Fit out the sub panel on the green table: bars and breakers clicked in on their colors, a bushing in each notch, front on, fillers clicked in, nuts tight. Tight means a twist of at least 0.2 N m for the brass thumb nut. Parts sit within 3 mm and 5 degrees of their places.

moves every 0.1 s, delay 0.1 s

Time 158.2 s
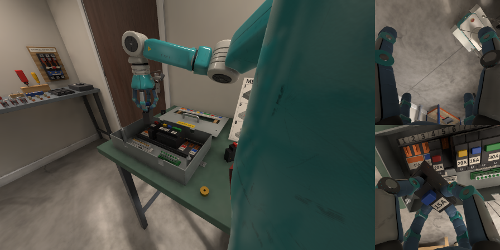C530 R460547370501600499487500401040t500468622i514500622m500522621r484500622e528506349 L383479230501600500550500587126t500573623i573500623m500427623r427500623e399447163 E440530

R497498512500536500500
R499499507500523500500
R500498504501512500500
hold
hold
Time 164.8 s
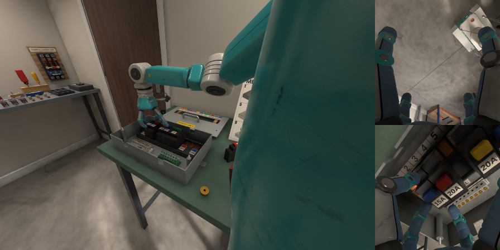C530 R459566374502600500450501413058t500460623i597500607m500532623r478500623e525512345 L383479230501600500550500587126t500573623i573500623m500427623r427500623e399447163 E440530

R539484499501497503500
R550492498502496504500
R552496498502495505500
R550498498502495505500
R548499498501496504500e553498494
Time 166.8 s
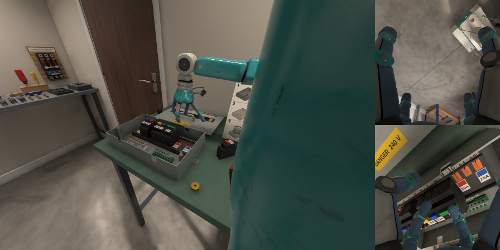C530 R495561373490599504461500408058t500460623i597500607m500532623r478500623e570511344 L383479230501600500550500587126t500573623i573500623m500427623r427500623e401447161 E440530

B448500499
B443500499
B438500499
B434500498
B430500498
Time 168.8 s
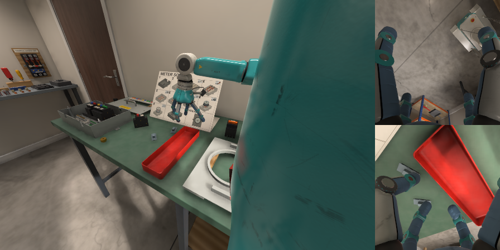C530 R495560374490599504461500408058t500460623i597500607m500532623r478500623e568511345 L383479230501600500550500587126t500573623i573500623m500427623r427500623e398447163 E440530

hold
R501500501t500501500i497500503m500503500r497500501
R515499502t500502500i466500516m500506500r484500500
R532498504i463500516
R545498506
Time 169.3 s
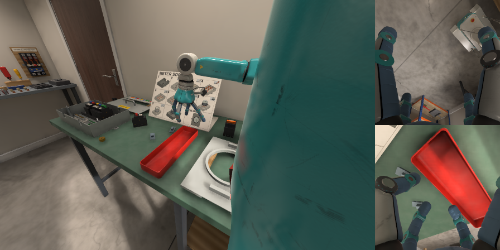C530 R499561374490599504461500408060t500462623i584500616m500535623r472500623e573509344 L383480230501600500550500587126t500573623i573500623m500427623r427500623e399447163 E440530

R550499508i480500504 L501499499
R553500509i485500501 L500499499
R555499509i487500500
R556499509i488500500
R556499509i488500500e532490479
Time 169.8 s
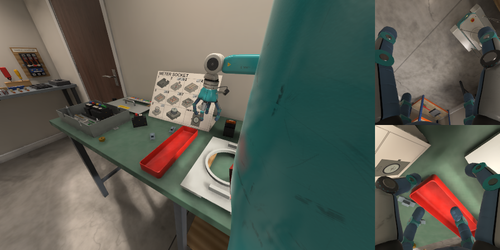C530 R527560379490599504461499408062t500462623i551500623m500538623r462500623e594501336 L383479230501600500550500587126t500573623i573500623m500427623r427500623e398447163 E440530

R555499509i488500500
R553500509501499499500t500506499i493500500m500491499r509500499
R544502507t500500499i494500500m500501500r500500501
R532504505500500500500t500499500i497500500m500501500r499500500
R517502503
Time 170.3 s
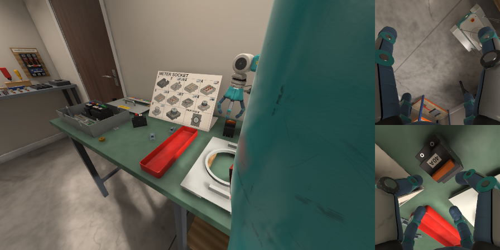C530 R553561383490599504462500408056t500465623i539500623m500535623r466500623e606497327 L383479230501600500550500587126t500573623i573500623m500427623r427500623e398447163 E440530

R506500501
Rr499500500
hold
hold
hold
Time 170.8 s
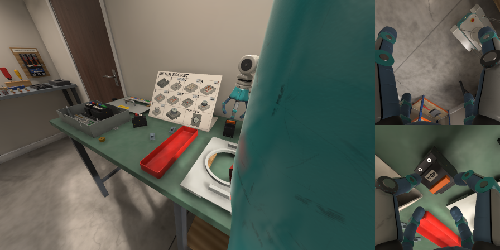C530 R556562384490599504461500408062t500462623i538500623m500537623r462500623e607497326 L383479230501600500550500587126t500573623i573500623m500427623r427500623e398447163 E440530

hold
R499499500
hold
hold
R501499499
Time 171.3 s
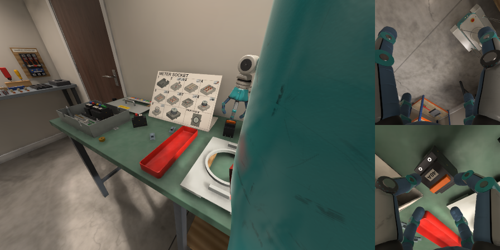C530 R555562384490599504461500408062t500462623i538500623m500537623r462500623e606497327 L383479230501600500550500587126t500573623i573500623m500427623r427500623e398447163 E440530

hold
R501504501
R502512504
R503518504
R502519502
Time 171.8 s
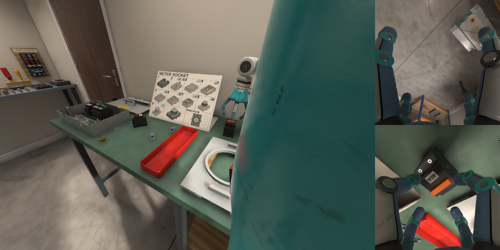C530 R556566385490599504461500408062t500462623i538500623m500537623r462500623e605499327 L383479230501600500550500587126t500573623i573500623m500427623r427500623e398447163 E440530

R501518501
R501516500
R501511499
R501505500
hold
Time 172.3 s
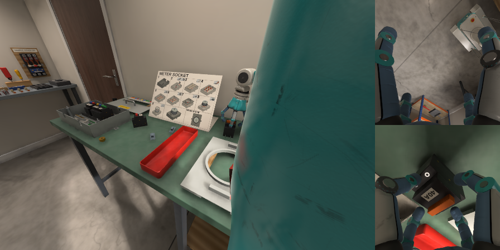C530 R556574385490599504461500408062t500462623i538500623m500537623r462500623e603503327 L383479230501600500550500587126t500573623i573500623m500427623r427500623e398447163 E440530

hold
hold
Rt500505500i495500500m500495500r505500500
hold
Rt500505500i495500500m500495500r505500500
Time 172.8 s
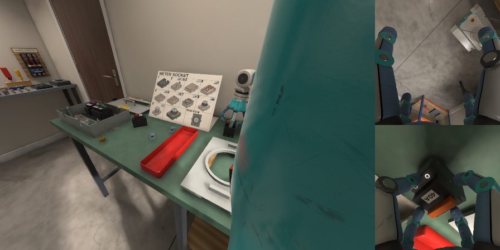C530 R556574385490599504461500408058t500464623i536500623m500536623r464500623e603503327 L383479230501600500550500587126t500573623i573500623m500427623r427500623e398447163 E440530

Rt500505500i495500500m500495500r505500500
Rt500505500i495500500m500495500r505500500
Rt500505500i495500500m500495500r500500499
Rt500505500i495500500m500495500r499500500
Rt500501500i499500500m500499500r501500500
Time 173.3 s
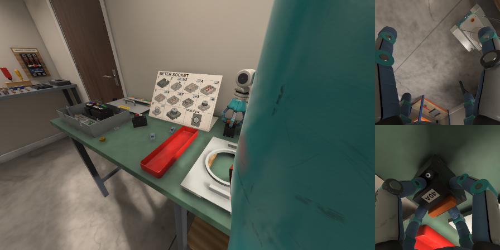C530 R556574385490599504461500408046t500471623i530500623m500530623r468500623e603503327 L383479230501600500550500587126t500573623i573500623m500427623r427500623e398447163 E440530

Rt500517493i475500489m500474489r527500490
Rt500532480i457500469m500455468r546500470
R501499499t500541467i449500450m500448449r552500451 L501499501
Rt500540468i450500451r551500452
R501490500t500539469i451500452m500450451r551500453
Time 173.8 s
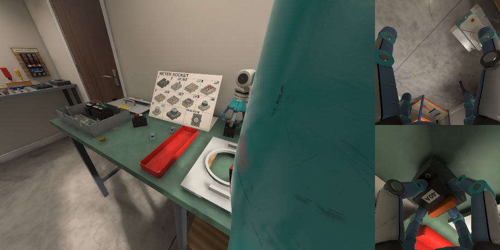C530 R557575385490599504461500408040t500474622i527500622m500528622r471500622e604503326 L383480230501600500550500587126t500573623i573500623m500427623r427500623e398447163 E440530

R500476500t500538470i451500453r550500454
R500462500
R500451499
R493449498500494500500
R481455496500484500500
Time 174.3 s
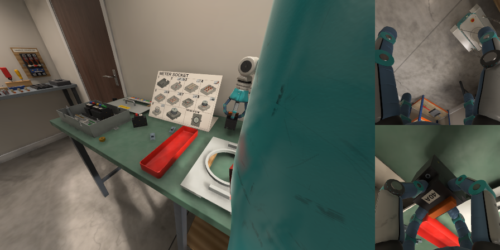C530 R556558385490599504462500407040t500474622i527500622m500528622r471500622e607493328 L383479230501600500550500587126t500573623i573500623m500427623r427500623e398447163 E440530

R468469495500471500500
R457482494500458500500e480491523
R451492493500451500500e472496527
R447497492501449500500e467497528
R447498491501449500500e462500528 L500498499
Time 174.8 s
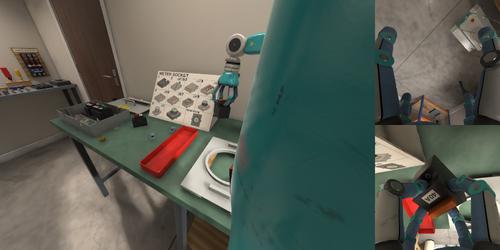C530 R535547382490599497529499404040t500474622i527500622m500528622r471500622e595488340 L383479230501600500550500587126t500573623i573500623m500427623r427500623e398447163 E440530

R447497491500449501500
R447497492500450501500
R445497492501449501500
R445497491501449501500e448519516
R445497491501449501500
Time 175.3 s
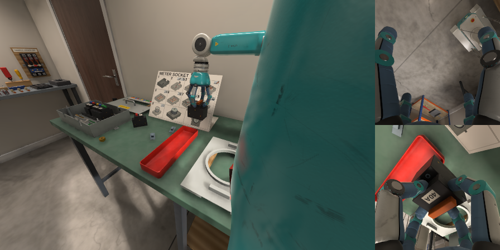C530 R507547377497599490595499468040t500474622i527500622m500528622r471500622e571493352 L383479230501600500550500587126t500573623i573500623m500427623r427500623e398447163 E440530

R445497491500449501500
R446496491500449501500
R446496490501449501500
R447497490501450501500
R454497492501456501500
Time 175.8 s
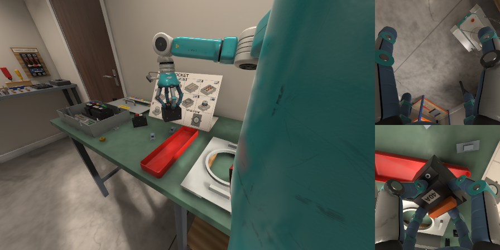C530 R478547373507599491581500558040t500474622i527500622m500528622r471500622e540497355 L383479230501600500550500587126t500573623i573500623m500427623r427500623e399447163 E440530

R465497494500467501500
R479497496500479501500
R492497497
R500497499501498500500
hold
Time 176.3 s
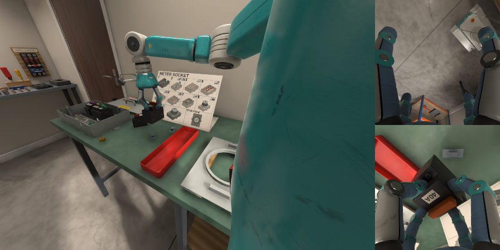C530 R464547371509599495550500587040t500474622i527500622m500528622r471500622e529496354 L383479230501600500550500587126t500573623i573500623m500427623r427500623e399447163 E440530

hold
hold
Ri459501470r542501471
Ri488500495r511501496
Ri514500499r474500502
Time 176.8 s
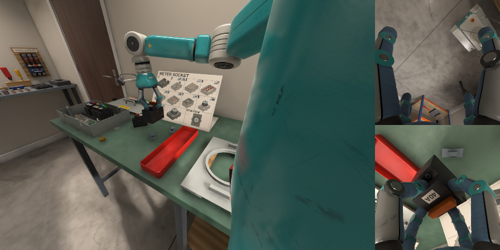C530 R464546371509599495549499587040t500474622i527500622m500528622r471500622e529496354 L383479230501600500550500587126t500573623i573500623m500427623r427500623e399447163 E440530

Ri515500499r474500502
Rt500538471i516500499r473500501
Ri505500500r473500496
Ri495500501r473500493
Ri491500501r474500491
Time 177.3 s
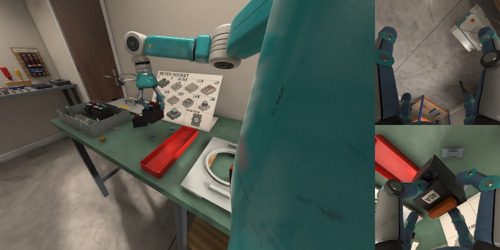C530 R464546371509599495549500587040t500475622i541500621m500529622r439500623e529496354 L383479230501600500550500587126t500573623i573500623m500427623r427500623e399447163 E440530

Ri492500501r478500491
Rr484500492
Ri497500500r488500494
hold
hold
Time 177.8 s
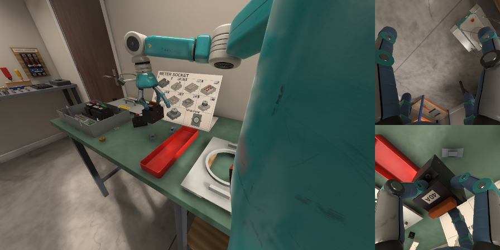C530 R464546371509599495549500587040t500475622i532500622m500529622r412500613e529496354 L383479230501600500550500587126t500573623i573500623m500427623r427500623e399447163 E440530

hold
hold
hold
hold
B501500500
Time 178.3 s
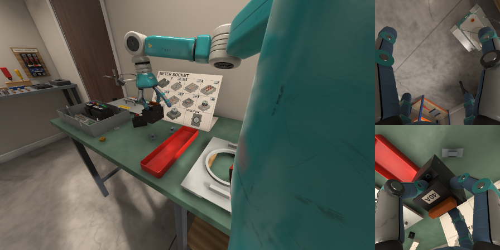C530 R464546371509599495549500587040t500475622i532500622m500529622r408500611e529496354 L383479230501600500550500587126t500573623i573500623m500427623r427500623e399447163 E440530

B506500500
B514500500
B521500500
B528500500
B536500500
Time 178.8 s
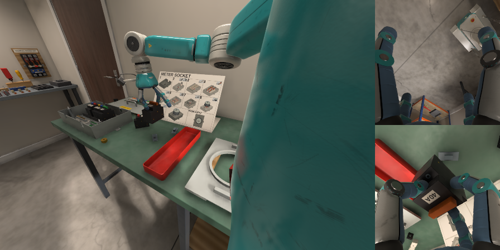C530 R464546371509599495549500587040t500475622i532500622m500529622r408500611e527496355 L383479230501600500550500587126t500573623i573500623m500427623r427500623e397447164 E440530

B542500500
B548500500
B554500500
B559500500
B562500500
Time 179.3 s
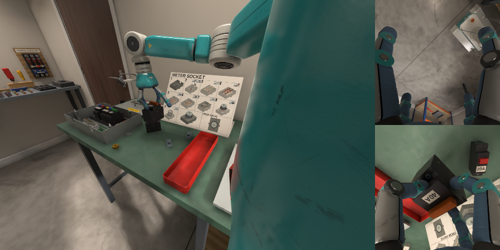C530 R464546371509599495549500587040t500475622i532500622m500529622r408500611e526496356 L383479230501600500550500587126t500573623i573500623m500427623r427500623e396447164 E440530

R501498499 B566500500
B569500500
B572500500
B573500500
B572500500
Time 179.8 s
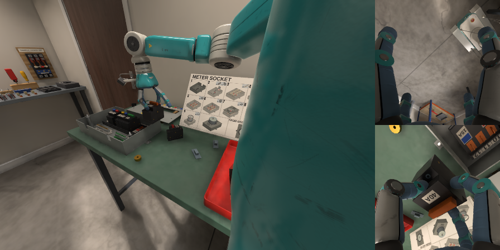C530 R465546371509599495549500587040t500475622i532500622m500529622r408500611e526496356 L383479230501600500550500587126t500573623i573500623m500427623r427500623e395447165 E440530

B572500500
B571500500
R501497499 B569500500
B566500500
B563500500
